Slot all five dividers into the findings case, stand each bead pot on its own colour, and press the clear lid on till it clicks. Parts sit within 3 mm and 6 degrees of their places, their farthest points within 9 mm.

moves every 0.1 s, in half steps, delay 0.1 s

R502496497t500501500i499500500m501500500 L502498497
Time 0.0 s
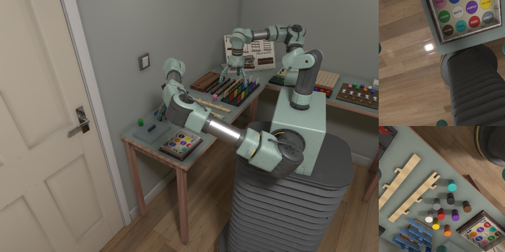C537 R562679589500600500463500407142t500418647i571541647m429541647e632618588 L484682503500600500537500593142t500582647i571459647m429459647e495627433

Rt500509500i492496500m508496500 L505498482
Rt500512500i490494500m510494500 L506498458500496500500
Rt500511500i491494500m509494500 L509496425500494500500
Rt500508499i491495499m509495499 L514496392500490500500
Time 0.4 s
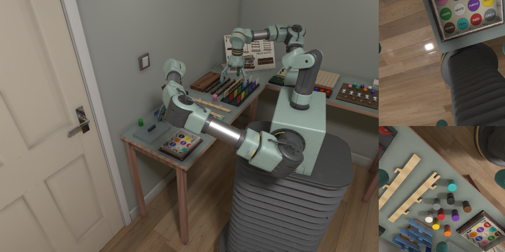C537 R562679589500600500463500407125t500430647i561535647m439535647e633617588 L484682499500600500536500593142t500582647i571459647m429459647e493627428

Rt500506500i491495500m509495500 L517496370500488500500
Rt500505500i491495500m509495500 L519498359500488500500
Rt500506500i490494500m510494500 L520498355500488500500
Rt500507500i490494500m510494500 L521498356500488500500
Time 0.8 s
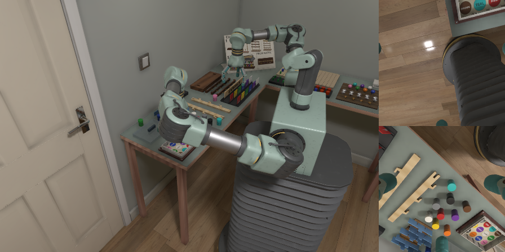C537 R562678588500600500463500407107t500436647i552530647m448530647e633617588 L486682480500600500530500595142t500582647i571459647m429459647e491627412

Rt500508500i490494500m510494500 L521498356498488499500
R501498498t500508500i490494500m510494500 L520498357499486497500
Rt500508500i490494500m510494500 L520498355499486497500
Rt500508500i490494500m510494500 L520498355500486500500
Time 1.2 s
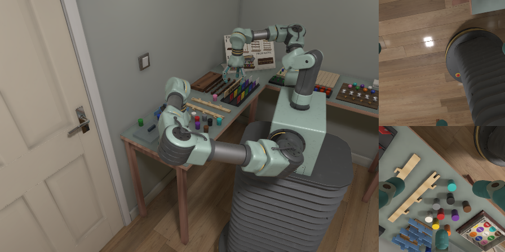C537 R562679588500600500463500407082t500446647i540523647m460523647e633618588 L489681457500600500523500597142t500582647i571459647m429459647e492627390

Rt500508500i489494500m511494500 L520498355500488500500
Rt500511500i489494500m511494500 L520498355500488500500
Rt500512500i489494500m511494500 L518500356498488499500
Rt500512500i489494500m511494500 L520498357498488499500
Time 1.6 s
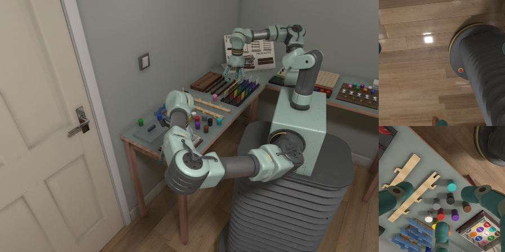C537 R562679588500600500463500407056t500457647i528516647m472516647e632618588 L492681434500600501516499599142t500582647i571459647m429459647e500630367

Rt500512500i489493500m511493500 L520498357498488499500
Rt500513500i490494500m510494500 L520498357498488499500
Rt500513500i495497500m505497500 L520498357500488500500
Rt500513499i496498499m504498499 L521500360500488500500
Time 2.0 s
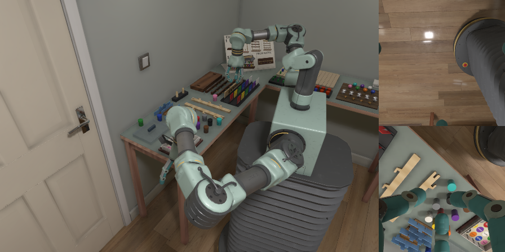C537 R562679588500600500463500407027t500473647i516509647m484509647e632618588 L495681411500600500510500600142t500582647i571459647m429459647e512635346

Rt500503498i494497497m506497497 L518500375500488500500
Rt500511494i483490490m517490490 L515500402
Rt500502500i498499499m502499499 L510498437498494499500
Rt500511497i490494494m510494494 L505498467
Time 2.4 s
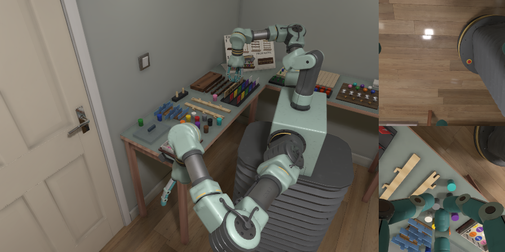C537 R562678588500600500463500407004t500484643i506503643m494503643e632618588 L497682391500600501504499600142t500582647i571459647m429459647e526644332

Rt500516492i481490486m519490486
Rt500498502i506504503m494504503
Rt500495503i503504503m497504503
hold
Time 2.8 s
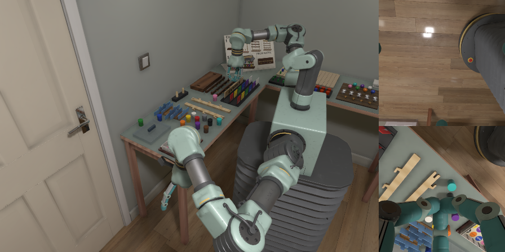C537 R561679588500600500463500407005t500487645i508504644m492504644e632617588 L497682389500600500503500600142t500582647i571459647m429459647e529646330

Rt500498502i505503503m495503503
hold
R504496498 L504496498
R506496499 L504494498
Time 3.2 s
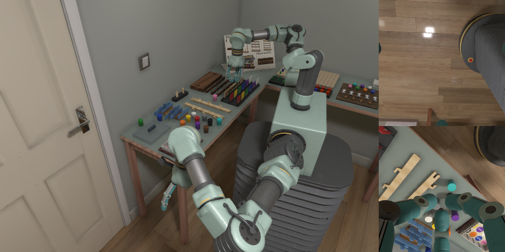C537 R561678588500600500463500407013t500485647i512507647m488507647e632617588 L497682389500600500503500600142t500582647i571459647m429459647e529646330

hold
hold
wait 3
R504498501
R508498506
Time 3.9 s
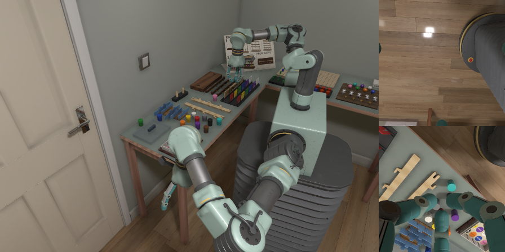C537 R562678588500600500463500407014t500485647i513507647m487507647e633618588 L498681389500600500503500600142t500582647i571459647m429459647e529646330

R514498512501500503500
R519498518
R523500523501498503500
R527500528501498503500e524510499
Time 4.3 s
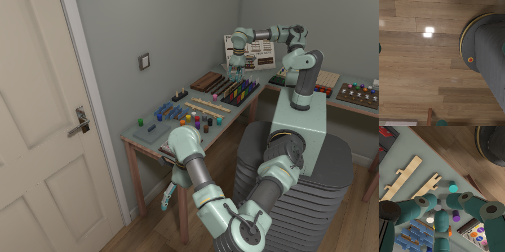C537 R564678591499600500463500407014t500485647i513507647m487507647e636619588 L498681389500600500503500600142t500582647i571459647m429459647e529646330

R531504533501496503500e530512498
R536506536499496504500e534516499
R541510536499494504500
R542514538499494504500
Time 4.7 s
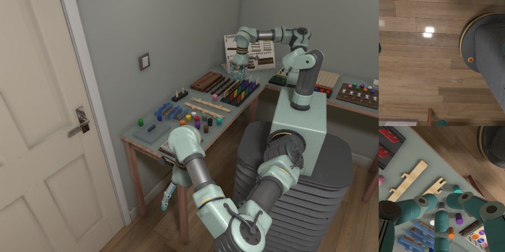C537 R569680596497600500465498406014t500485647i513507647m487507647e642622588 L498681389500600500503500600142t500582647i571459647m429459647e529646330

R543518536499492504500
R542524535497490505500
R540528534497488505500e536548504
R537534532495484504500e532556507
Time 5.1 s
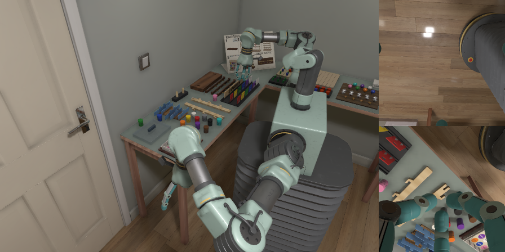C537 R575683602494600498469497405014t500485647i513507647m487507647e647627588 L498681389500600500503500600142t500582647i571459647m429459647e529646330

R532540528495482504500e526560508
R525544524494480506500e521562509
R518546519494476506500e512562511
R512548515495474504500e507564512
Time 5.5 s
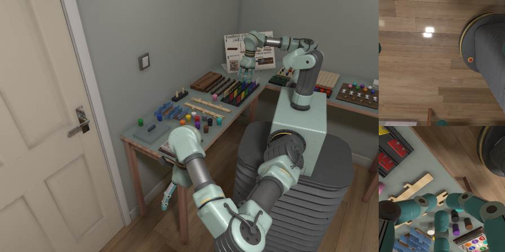C537 R580689606491599494479493402014t500485647i513507647m487507647e652636589 L498681389500600500503500600142t500582647i571459647m429459647e529646330

R503550509495470504500e498564513
R496550507497468505500e490564515
R487548506497466505500e482562517
R480544501498464503500e475554517
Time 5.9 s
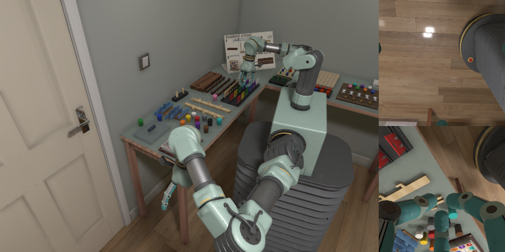C537 R580698608490599490496489401014t500485647i513507647m487507647e652646591 L498681389500600500503500600142t500582647i571459647m429459647e529646330

R472540498501462503500e466548518
R466534497502460501500e460542517
R463528497503460502500
R461522498504460501500
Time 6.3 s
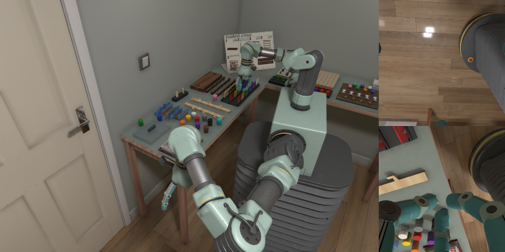C537 R575705608491599487517489402014t500485647i513507647m487507647e648654594 L498681389500600500503500600142t500582647i571459647m429459647e529646330

R461516498506460502500e451528516
R461510498507460500500e450516515 Le502496501
R461504501508462498500e452504511 Le502496501
R463498502508464498500e452498511 Le502498501
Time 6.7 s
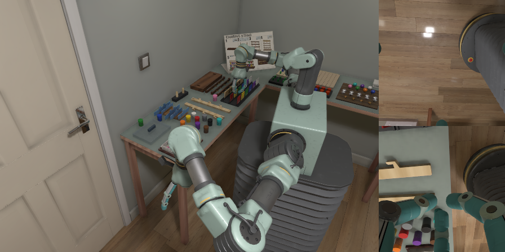C537 R568708608494599489541492409014t500485647i513507647m487507647e639659596 L498681389500600500503500600142t500582647i571459647m429459647e529646330

R465494503511466498500e452496511
R466488504511468498500e456492509
R471486505511470498500e460488507 Le496502502
R475486505509474497500e463488505
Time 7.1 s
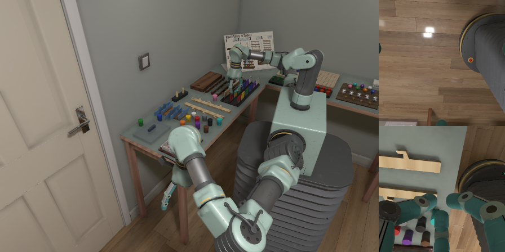C537 R563707609496600492555496417014t500485647i513507647m487507647e634658598 L498681389500600500503500600142t500582647i571459647m429459647e529646330

R479486506509478497500e467486502
R482486505509482497500e472486503
R488486504508484498500e477486502
R491488503507488497500
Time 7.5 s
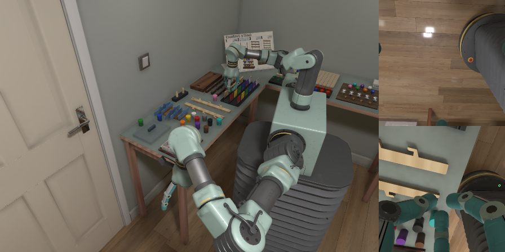C537 R559705611499600498566499425014t500485647i513507647m487507647e628656598 L498681389500600500503500600142t500582647i571459647m429459647e529646330

R493490503504490498500
hold
hold
hold
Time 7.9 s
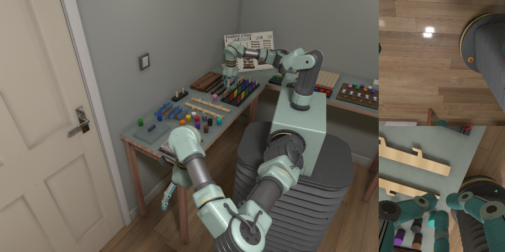C537 R558704611500600499569499428014t500485647i513507647m487507647e627655599 L498681389500600500503500600142t500582647i571459647m429459647e529646330

hold
hold
B507501505
B518503513
R496498499 B530506523
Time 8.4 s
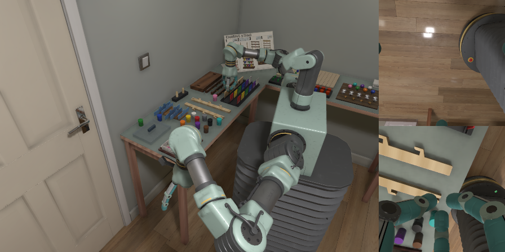C537 R554704611500600500570500429014t500485647i513507647m487507647e621655600 L497681387499600500501500600142t500582647i571459647m429459647e527646330

B539509530
B547510536
B550511538
B549511538
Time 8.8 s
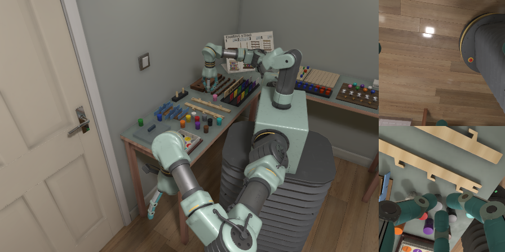C537 R517705608501600499577499436014t500485647i513507647m487507647e587655603 L483681380500600500491500600142t500582647i571459647m429459647e521646325

B545510535
B539508530
B529506522
B517504513
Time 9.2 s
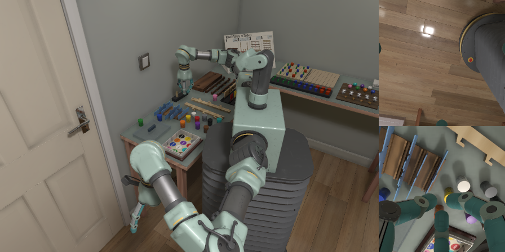C537 R489704602501600500582499443014t500485647i513507647m487507647e562655604 L474681372500600500483500598142t500582647i571459647m429459647e517646321

hold
hold
hold
hold
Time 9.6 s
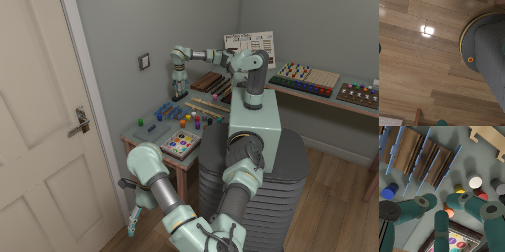C537 R485704601500600500583500444014t500485647i513507647m487507647e555655603 L474681370500600501481499598142t500582647i571459647m429459647e516647320

hold
hold
hold
hold
